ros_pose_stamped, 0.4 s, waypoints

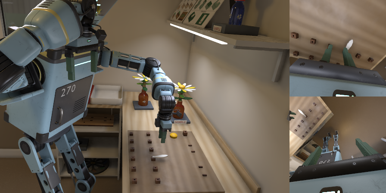R 303 -206 519, 0 0 -100, 0 -100 0, 110. L 495 184 106, -2 1 -100, 57 -82 -2, 34. Base. Camera 760 -807 733, -33 87 -36, 92 38 7
right_pose: {position: {x: 0.3027, y: -0.2057, z: 0.5193}, orientation: {x: -1.000, y: 0.000, z: -0.001, w: 0.000}}
right_gripper: {position: 0.1100}
left_pose: {position: {x: 0.4950, y: 0.1845, z: 0.1062}, orientation: {x: -0.954, y: -0.298, z: 0.006, w: 0.009}}
left_gripper: {position: 0.0343}
base: {forward: 0.0000, left: 0.0000, turn_left: 0.000}

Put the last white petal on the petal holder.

right_pose: {position: {x: 0.3024, y: -0.2055, z: 0.5196}, orientation: {x: -1.000, y: 0.000, z: -0.001, w: 0.001}}
left_pose: {position: {x: 0.5232, y: 0.1388, z: 0.0681}, orientation: {x: -0.970, y: -0.244, z: 0.003, w: 0.006}}
